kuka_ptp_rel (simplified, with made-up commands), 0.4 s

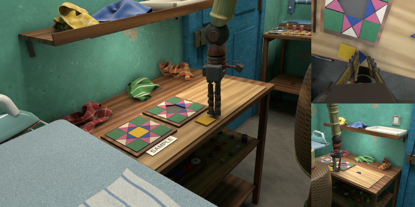R joints -23 19 44 102 0 15 -2, 439 172 802, 0 0 -100, 42 -91 0, 26. Torso joints 261. Camera -150 893 1273, 72 -54 -43, -63 -77 -9

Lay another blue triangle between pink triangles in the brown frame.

PTP_REL {A1 -0.14, A2 3.04, A3 -4.19, A4 -6.18, A5 0.06, A6 7.30, A7 -21.41}
GRIP(20.5)
